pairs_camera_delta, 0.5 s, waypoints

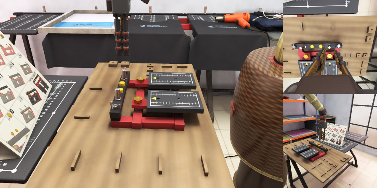R -64 -163 818, 0 87 50, 3 -50 87, 31. Camera 461, -1 -87 -50

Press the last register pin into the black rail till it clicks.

position x=+65 y=-78 z=-7 rotation rx=-0.4 ry=+0.3 rz=-0.5 grip=+60
